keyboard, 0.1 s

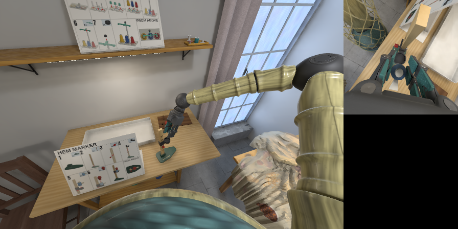R -17 580 462, -35 91 -23, -56 0 83, 34. Camera 819, 0 67 74, 100 0 0

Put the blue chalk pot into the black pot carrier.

> a3 f1 s2 x34
